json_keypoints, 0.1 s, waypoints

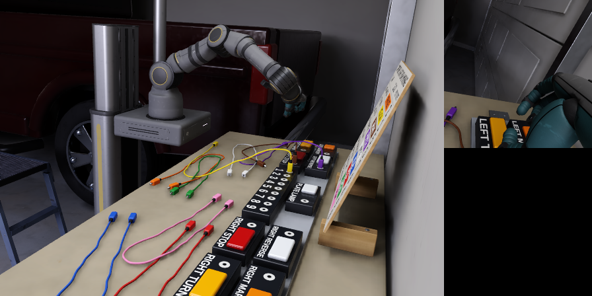R 546 -5 161, -20 44 -88, 53 80 28, 12, tips 15 22 90, 14 56 91, 5 36 62. Base. Camera 775 -1322 432, -32 90 -29, 93 36 6
{"arm": {"points": [569.5, -57.6, 266.4, 537.4, -17.9, 156.7, 554.2, 7.3, 165.4], "thumb": [14.8, 22.0, 90.0], "index": [14.4, 56.1, 91.2], "middle": [5.4, 36.2, 61.9]}, "base": [0.0, 0.0, 0.000]}

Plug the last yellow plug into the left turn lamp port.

{"arm": {"points": [463.3, -38.2, 263.4, 459.0, -11.1, 145.5, 454.7, 18.2, 156.6], "thumb": [15.4, 22.8, 89.9], "index": [14.2, 56.0, 91.2], "middle": [5.5, 36.2, 62.1]}, "base": [0.4, 1.0, 0.001]}
